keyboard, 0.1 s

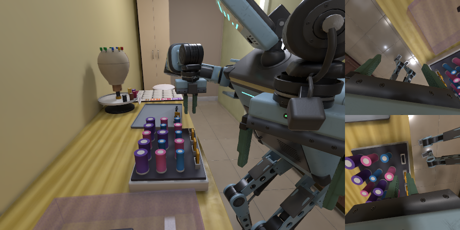R 64 243 642, 0 100 -1, 99 0 10, 21. L 165 194 217, 0 100 0, -69 0 73, 110. Base. Camera 414, -1 38 93, 100 2 0

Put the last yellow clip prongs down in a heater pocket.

R> a2 f2 w14 q4
